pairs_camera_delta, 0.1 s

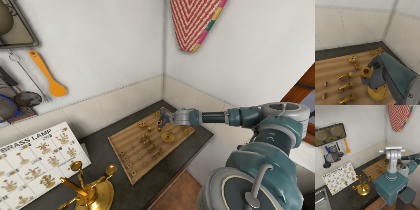R 14 126 690, -50 69 53, -2 -62 79, 13, tips 15 27 124, 15 65 125, 7 45 63, -10 43 56, -22 42 51. Base. Head -40 38. Camera 701, 0 -79 -62

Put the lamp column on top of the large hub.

position x=-44 y=+5 z=-55 rotation rx=-0.6 ry=-10.2 rz=-8.0 grip=-13 thumb thumb_x=+2 thumb_y=+18 thumb_z=-5 index index_x=+3 index_y=-18 index_z=-6 middle middle_x=+0 middle_y=+0 middle_z=+0 ring ring_x=+0 ring_y=+0 ring_z=+0 little little_x=+0 little_y=+0 little_z=+0 | base forward=+0 left=+0 turn_left=+0.0
